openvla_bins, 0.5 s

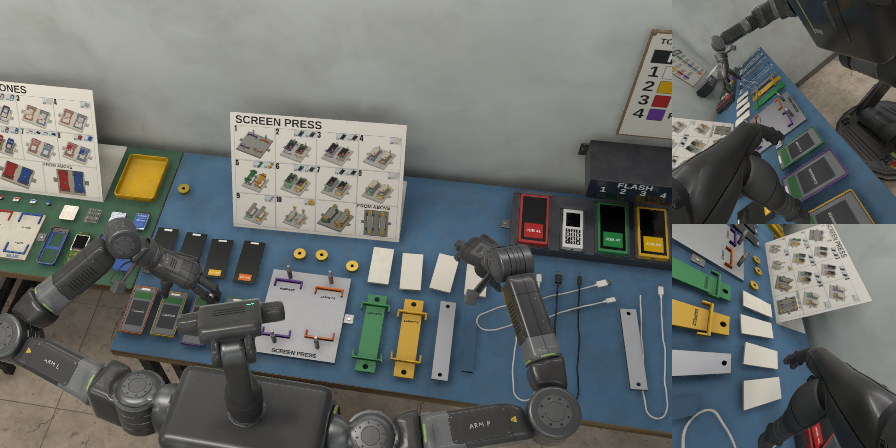R 321 106 1782, 27 41 87, -65 -59 48, 96, tips 15 -12 123, 23 106 124, 6 106 125, -10 40 66, -21 39 60. L -327 164 1768, 8 57 81, -98 -10 17, 96, tips 15 12 123, 23 -106 124, 6 -106 125, -10 -40 67, -21 -39 60. Base. Camera 1635, -6 -57 -82

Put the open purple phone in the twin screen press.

103 143 111 86 56 62 255 128 128 128 128 128 128 128 128 128 128 128 128 128 128 128 128 128 128 128 128 128 255 128 128 128 128 128 128 128 128 128 128 128 128 128 128 128 128 128 128
